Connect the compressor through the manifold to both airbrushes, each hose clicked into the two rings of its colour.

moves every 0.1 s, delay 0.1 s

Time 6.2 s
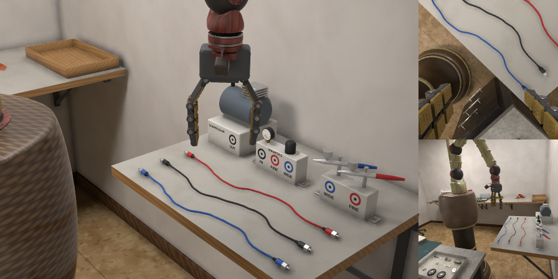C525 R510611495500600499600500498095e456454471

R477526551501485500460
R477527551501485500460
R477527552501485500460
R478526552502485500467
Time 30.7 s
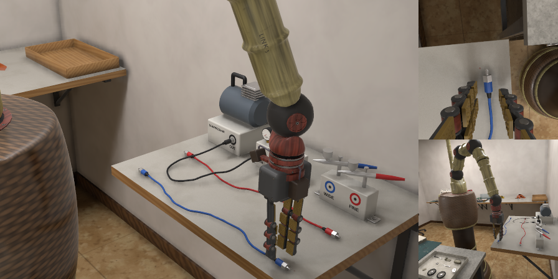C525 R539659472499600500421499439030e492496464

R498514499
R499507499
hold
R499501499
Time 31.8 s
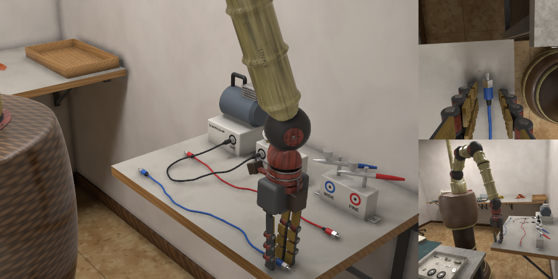C525 R539665472500600500423500436030e494502464

R498500499
hold
hold
hold
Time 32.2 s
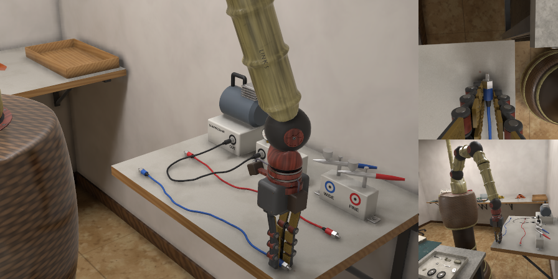C525 R539665472501600500423501436013e494502464

R498497500
R498490500
R499481501500499500500
R503472506500491500500
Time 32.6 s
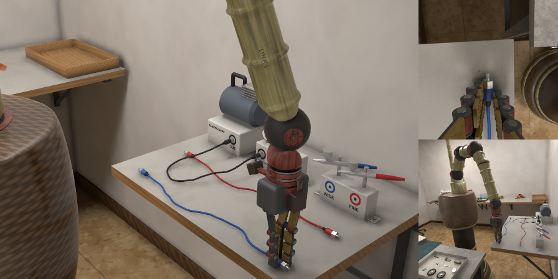C525 R539665472500600500423500436011e494501464

R505470512500483501500
R509477521500476500500
R511488527500472500500
R513495530500471500500
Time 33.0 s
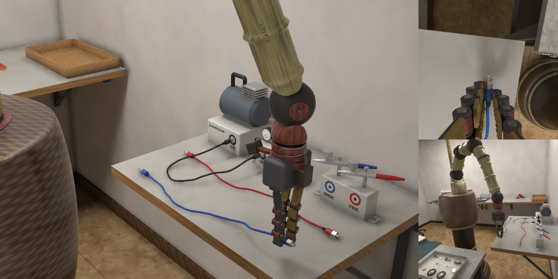C525 R541654477500600500439500421011e491493467

R513496530500471500500
R512496529501471500500
R513494529501470500500
R512495529501470500500
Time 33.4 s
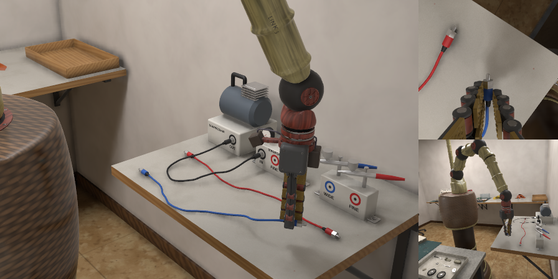C525 R546653489500600499472499404011e491496474

R513495529501471499500
R513495530501471500500
R513495530500471500500
R514497530500470499500
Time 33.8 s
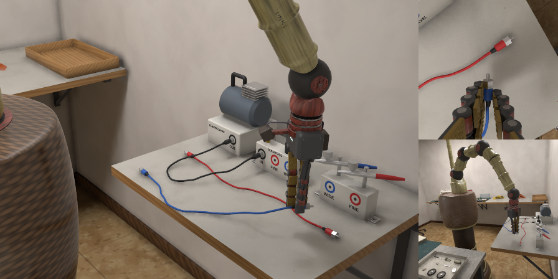C525 R552652503500600500521500402011e492499481

R514499528501471499500
R515503527501474500500
R516507525501478500500
R515510520501486499500
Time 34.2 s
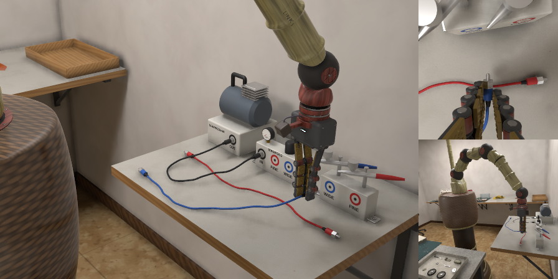C525 R559652515500600500558500419011e493505488

R511509513501494499500
R505504505
hold
R499497499
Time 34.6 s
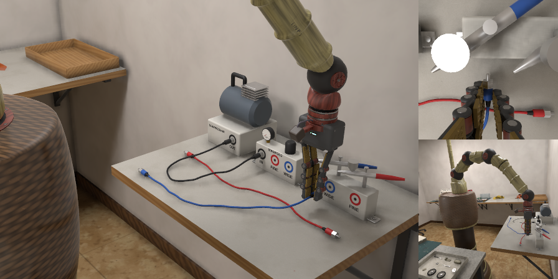C525 R564656522499600500568500427011e495513491

hold
hold
hold
hold
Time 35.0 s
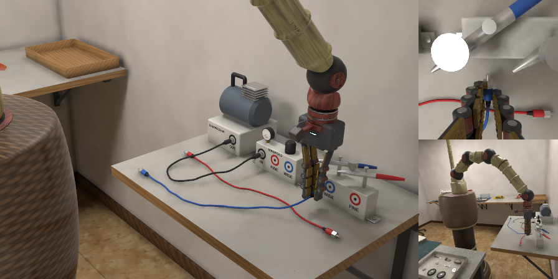C525 R564656522500600501568500427011e495513491

hold
R504497503
R510497507
R511498509
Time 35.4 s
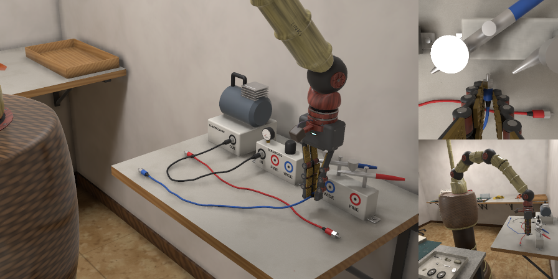C525 R564656522500600500568500427011e495514491

R508499508
R507497507500500499500
R507494507
R510493509
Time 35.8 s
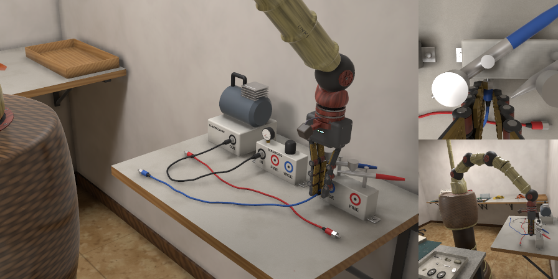C525 R569656526499600500568500427011e497518492

R514491512
R518489515
R521488517
R519488515
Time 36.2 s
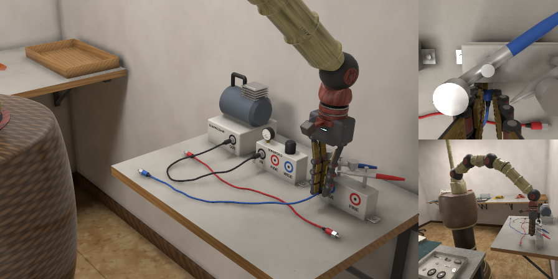C525 R570656527497600498568501427011e498522494

R517489514
R512490509
R506493505
R501495502
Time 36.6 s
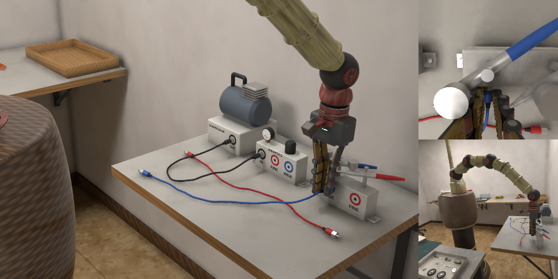C525 R571656527498600500569501428011e498523494

R498497499
R497497499
hold
hold
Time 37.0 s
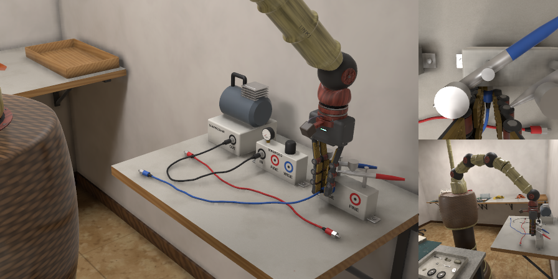C525 R571656527500600500568500427011e497519493

R497497499500500500519
hold
hold
hold
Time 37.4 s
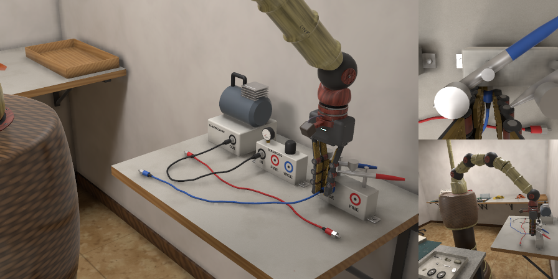C525 R571656527500600500568500427011e497519493

hold
hold
hold
hold
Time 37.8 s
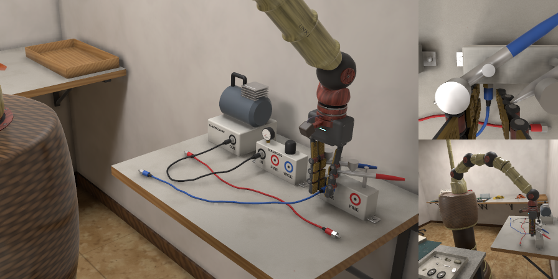C525 R570656527500600500568500427027e497518493

R499492499
R496480497
R487472498500498499500
R471473503500494500500
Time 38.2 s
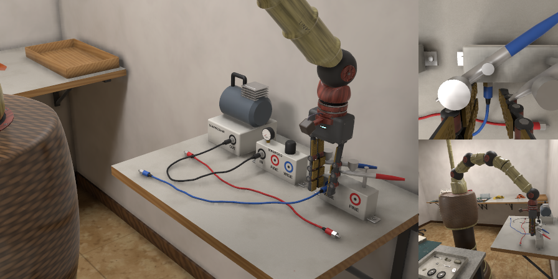C525 R570653526500600500568500427030e496515492

R456483510500487500500
R448493517500478500500
R443502520500473501500
R443503520500471501500
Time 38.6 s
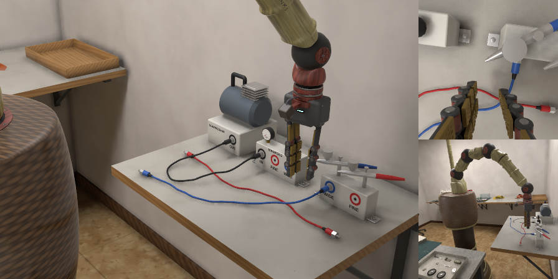C525 R554646530501600500581499441030e488501495

R444503519500470501500
R444502519500470501500
R443502519500471501500
R443502520500471501500
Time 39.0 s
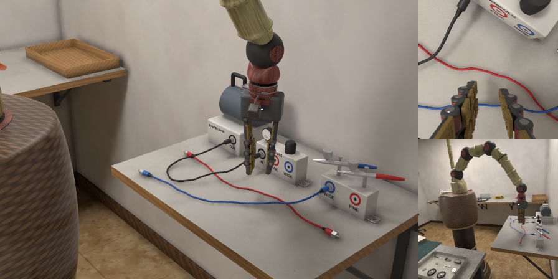C525 R530648539500600500598499480030e478495503

R443503520500470501500
R444503520500470500500
R444503519501471500500
R443503519501471501500
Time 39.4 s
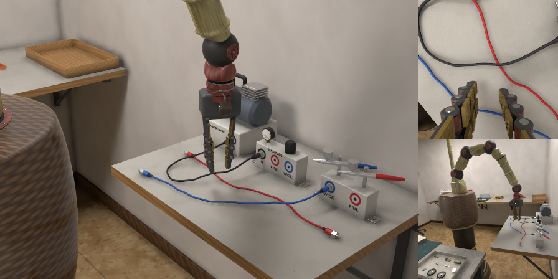C525 R507650547501600499597499524030e467490511

R444502519500471501500
R444502519500470501500
R448502519500474501500
R453503516500480501500
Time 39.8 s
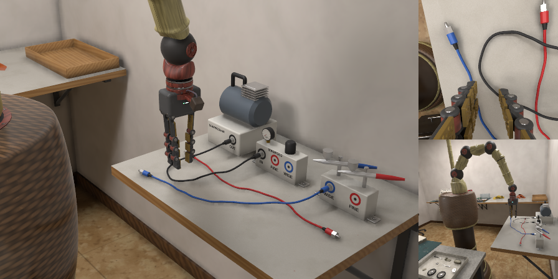C525 R483652555501600500578499562030e454488519

R463501513501487501500
R472500509501494501500
R483499505
R493499501500500501500
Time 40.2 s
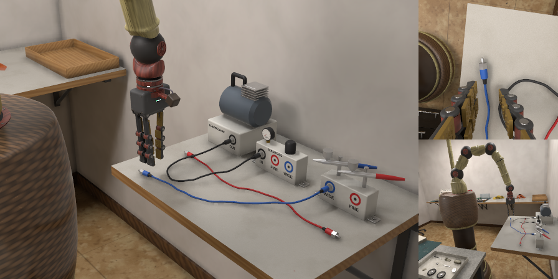C525 R466653561501600500563500577030e444488524

R499499500
hold
hold
hold
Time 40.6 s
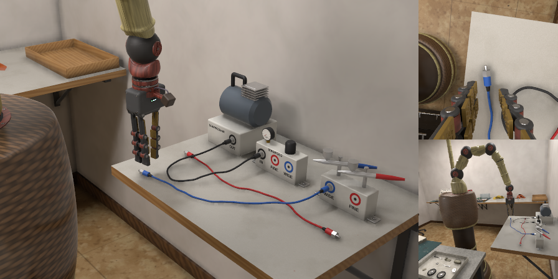C525 R464653562500600500563500578030e443488525

hold
R501498498
hold
hold
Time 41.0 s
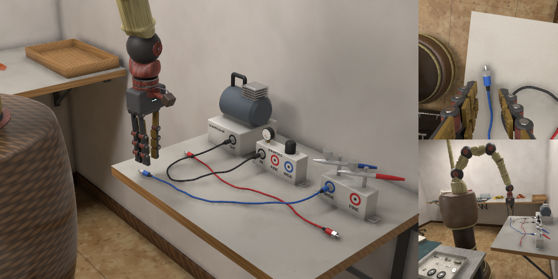C525 R465653562500600500563500577030e444488525

hold
R499509500500497500500
R497520501500495500500
R497525500500496500500
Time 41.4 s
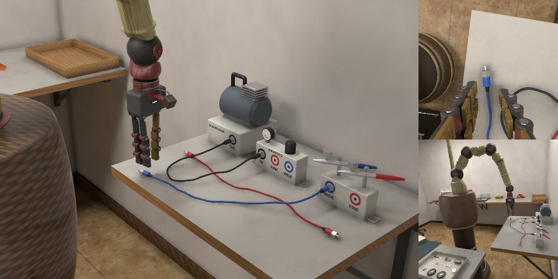C525 R465656562500600500561500579030e444489525

R498522500501497499500
R499516499
R499510499
R500504499
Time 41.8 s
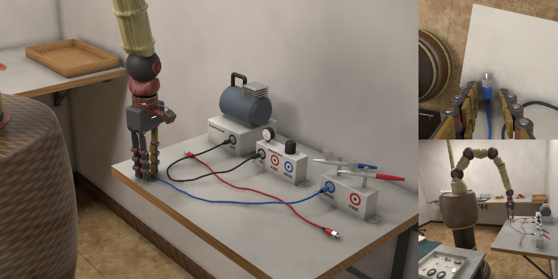C525 R464665563500600500558500581030e445498529

hold
hold
R500500499500500500490
R500500499500500500490
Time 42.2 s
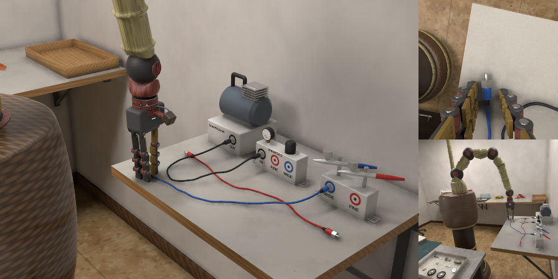C525 R464665563500600500558499581030e445498529

R499500499500500500490
hold
hold
R500500498500500500490
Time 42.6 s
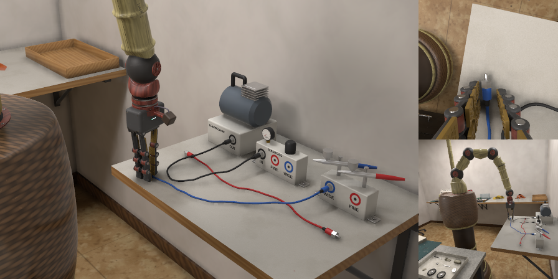C525 R464665563500600500558499581021e445498529

R500499499500500500490
R500499499499501500490
R500499499499500500490
R500498498500500500500
